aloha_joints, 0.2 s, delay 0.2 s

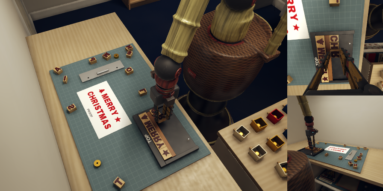R joints -20 13 39 98 -1 29 -66, 499 168 79, 0 0 -100, -100 7 0, 33. Torso joints 245. Base. Camera 821 562 887, -31 -51 -80, -86 52 0
[-0.345, 0.228, 0.684, 1.715, -0.009, 0.508, -1.143, 0.25, 0.245, 0.000, 0.000, 0.000]

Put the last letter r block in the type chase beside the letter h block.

[-0.351, 0.234, 0.686, 1.710, -0.010, 0.504, -1.136, 0.22, 0.245, 0.000, 0.000, 0.000]
